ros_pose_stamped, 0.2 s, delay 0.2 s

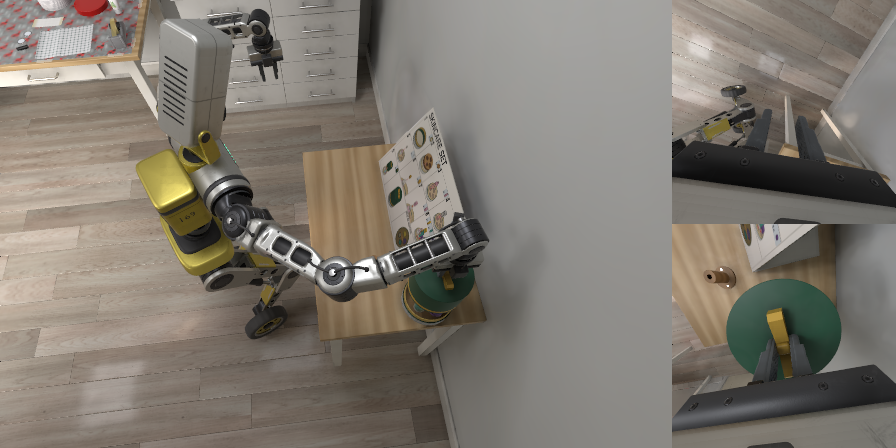R 416 -586 254, 0 0 -100, 90 -44 0, 17. L 400 337 191, 0 0 -100, 96 -30 0, 34. Base. Camera 1 -734 1200, 24 39 -89, 84 -54 -1
right_pose: {position: {x: 0.4163, y: -0.5862, z: 0.2538}, orientation: {x: -0.848, y: -0.529, z: 0.000, w: 0.001}}
right_gripper: {position: 0.0173}
left_pose: {position: {x: 0.4003, y: 0.3367, z: 0.1907}, orientation: {x: 0.805, y: 0.593, z: -0.001, w: 0.001}}
left_gripper: {position: 0.0340}
base: {forward: 0.0000, left: 0.0000, turn_left: 0.000}

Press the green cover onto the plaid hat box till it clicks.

right_pose: {position: {x: 0.4157, y: -0.5868, z: 0.1824}, orientation: {x: -0.846, y: -0.533, z: 0.000, w: 0.001}}
right_gripper: {position: 0.0000}
left_pose: {position: {x: 0.4004, y: 0.3363, z: 0.1907}, orientation: {x: 0.805, y: 0.593, z: -0.001, w: 0.001}}
base: {forward: -0.0002, left: 0.0000, turn_left: 0.000}
